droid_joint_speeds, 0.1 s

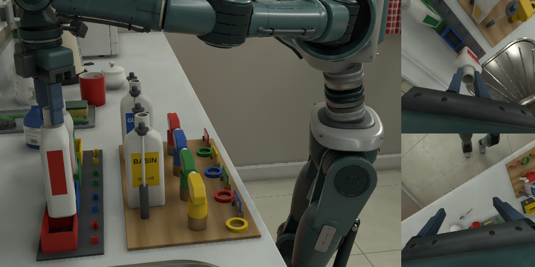R joints 121 50 -95 115 -64 98 -114, 371 -190 317, 0 0 -100, 0 100 0, 110. L joints 101 53 -91 42 -91 100 -138, 536 536 247, -1 -1 -100, -79 61 0, 26. Torso joints 491. Base. Camera 166 1354 569, 13 -91 -38, -99 -14 0

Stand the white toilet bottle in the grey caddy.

[-0.01, 0.00, 0.00, -0.01, 0.00, 0.00, -0.01, 0.00, -0.03, -0.12, -0.01, -0.31, -0.01, -0.03, -0.27, 1.00, 0.000, 0.000, 0.000, 0.00]
